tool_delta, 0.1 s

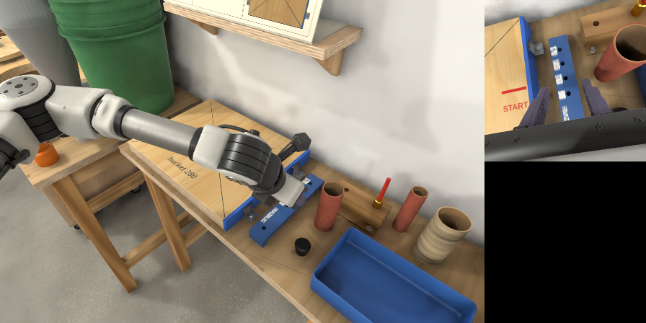R 85 468 405, 40 82 41, 72 0 -70, 52. Base. Camera 534, -2 68 73, 100 3 0

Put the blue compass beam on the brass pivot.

R495500505 B500500500
